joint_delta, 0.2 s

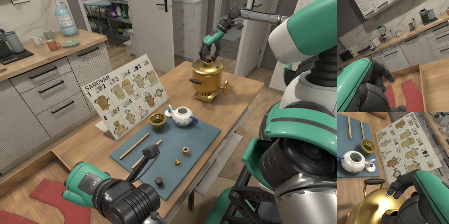R joints 130 79 -113 103 115 -67 -27, 478 -314 275, 0 -1 -100, 66 75 -1, 36, tips 14 21 124, 24 72 125, 6 72 125, -10 41 66, -21 39 60. L joints 108 125 -93 132 71 -36 34, 413 455 280, 49 -10 -86, -85 -25 -46, 32, tips 16 -14 124, 15 -79 126, 6 -44 74, -10 -40 66, -21 -39 60. Torso joints 267. Base. Camera 95 520 699, 48 -59 -65, -80 -59 -6

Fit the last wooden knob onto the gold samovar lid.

R508478484581468550597500t500500500i500500500m500499500r500500500l500500500 L500500500500500500500501t500500500i500500500m500500500r500500499l501500499 B500500500
